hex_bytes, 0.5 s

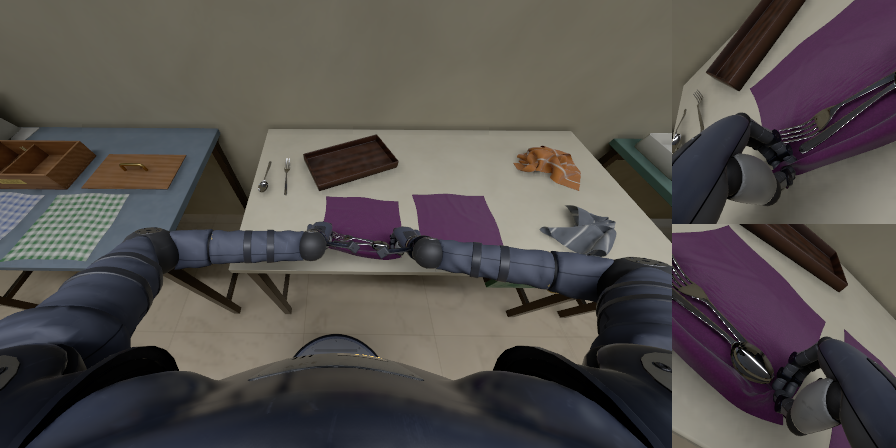R 198 670 330, 0 100 0, -5 0 100, 0, tips 17 46 119, 23 58 123, 6 58 122, -10 40 60, -21 39 54. L -33 669 347, 1 100 0, -10 0 -100, 0, tips 16 -45 122, 24 -57 125, 6 -55 124, -11 -43 56, -22 -42 51. Base. Head 0 57. Camera 1523, 0 84 54, 100 0 0

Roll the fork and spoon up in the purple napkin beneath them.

7FA830802800800800E367FA7A182780E82D80980082C81B8037FF8617F380183A800800800800800800FFF800800800800800800800800800800800800800800800800800800800800
